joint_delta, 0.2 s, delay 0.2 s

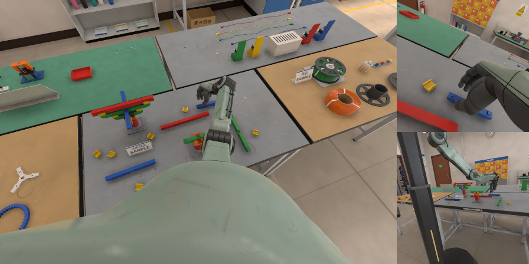R joints 1 39 49 32 -63 -32, 776 109 63, -12 23 -97, 89 46 0, 34, tips 19 29 148, 31 83 150, 8 82 150, -14 48 80. Torso joints 726. Base. Head 10 60. Camera 96 12 870, 49 9 -86, 17 -98 0

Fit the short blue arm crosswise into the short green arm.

R495506435515556472493t500505500i500495500m500494500r500500499 B500500500
